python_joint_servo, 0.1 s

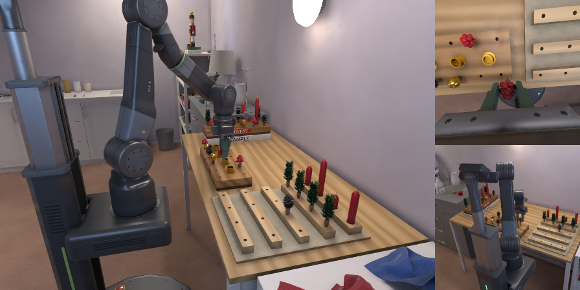R joints -30 21 108 0 51 30, 399 120 160, 0 0 -100, 1 -100 0, 32. Torso joints 410. Base. Camera 163 -826 550, 20 92 -35, 97 -22 -1
arm.servo_j([-0.523, 0.364, 1.891, -0.002, 0.891, 0.519])
arm.gripper.move(0.032)
torso.move(0.410)
base.move(0.000, 0.000, 0.000)

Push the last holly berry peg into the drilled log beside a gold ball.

arm.servo_j([-0.642, 0.398, 1.860, 0.008, 0.884, 0.632])
arm.gripper.move(0.029)
